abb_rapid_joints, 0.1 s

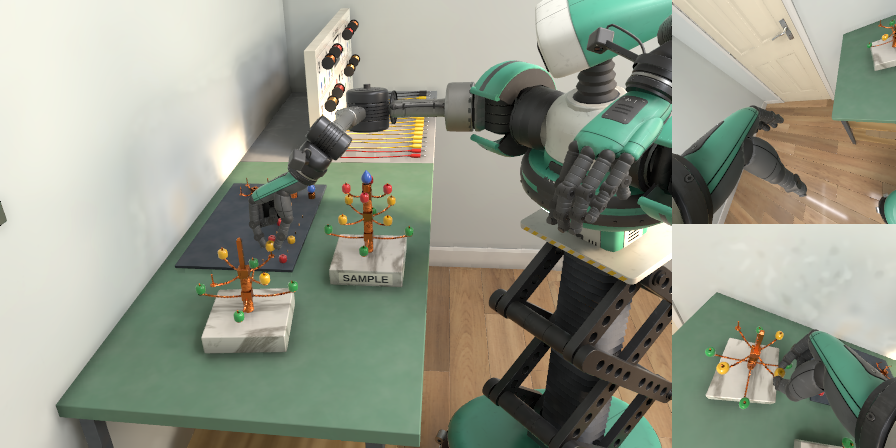R joints 96 47 -78 98 -130 92 -80, 625 -225 982, 20 16 -97, 65 -76 1, 5, tips 15 32 124, 16 59 125, 6 45 63, -10 43 56, -22 41 51. L joints 104 69 -41 121 89 -111 47, 401 269 1187, 0 0 -100, -100 0 0, 96, tips 15 12 123, 21 -106 124, 4 -106 125, -13 -107 122, -28 -104 102. Torso joints 204. Base. Camera 995 698 1537, -43 -77 -47, -86 51 -6
T_ROB_R: MoveAbsJ [96.3,47.5,-77.9,98.2,-130.4,91.8,-79.6], vmax, fine, tool0;
T_ROB_R: g_MoveTo 5.1;
T_ROB_R: Set_thumb [14.9,32.2,123.9];
T_ROB_R: Set_index [15.7,59.4,125.3];
T_ROB_R: Set_middle [6.4,45.4,62.9];
T_ROB_R: Set_ring [-9.9,42.7,55.8];
T_ROB_R: Set_little [-21.7,41.3,51.0];
T_ROB_L: MoveAbsJ [104.2,69.0,-41.4,120.8,89.0,-110.8,46.7], vmax, fine, tool0;
T_ROB_L: g_MoveTo 96.0;
T_ROB_L: Set_thumb [15.1,12.0,123.1];
T_ROB_L: Set_index [21.1,-105.7,124.2];
T_ROB_L: Set_middle [4.0,-106.2,125.3];
T_ROB_L: Set_ring [-12.5,-106.9,121.5];
T_ROB_L: Set_little [-28.1,-104.4,102.2];
Set_torso [204.4];
Set_base [0.0,0.0,0.0];

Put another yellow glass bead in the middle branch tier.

T_ROB_R: MoveAbsJ [95.8,47.5,-78.2,98.5,-130.9,91.4,-79.0], vmax, fine, tool0;
T_ROB_R: g_MoveTo 0.0;
T_ROB_R: Set_thumb [16.1,43.3,120.8];
T_ROB_R: Set_index [17.2,49.2,122.1];
T_ROB_R: Set_middle [6.3,44.9,63.1];
T_ROB_R: Set_ring [-10.1,43.0,55.6];
T_ROB_R: Set_little [-21.2,41.1,51.5];
